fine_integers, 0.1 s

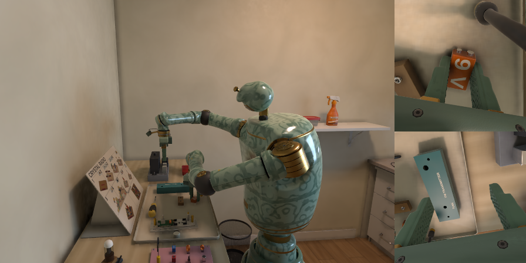R 531 -342 185, 0 0 -100, 3 -100 0, 72. L 374 -155 20, 0 0 -100, -88 47 0, 25. Base. Camera 473 1008 605, -9 -98 -20, -100 9 0
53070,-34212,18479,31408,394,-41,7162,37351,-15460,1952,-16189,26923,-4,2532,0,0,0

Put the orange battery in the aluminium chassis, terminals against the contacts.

53069,-34213,18474,31409,394,-43,7162,37539,-14934,3001,-16774,26567,5,1878,-4,3,0
